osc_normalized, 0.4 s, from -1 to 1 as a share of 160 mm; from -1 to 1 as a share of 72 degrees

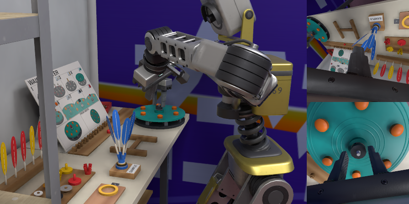R 206 -520 83, 0 0 -100, -68 74 0, 40. L 310 99 291, 6 -57 -82, 77 55 -33, 0. Base. Camera 416 1164 582, -10 -95 -28, -99 11 1

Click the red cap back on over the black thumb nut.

[0.222, 0.157, 0.129, 0.000, 0.003, 0.031, 0.27, 0.000, 0.000, 0.000, 0.000, 0.000, 0.000, 1.00, 0.000, 0.000, 0.000]
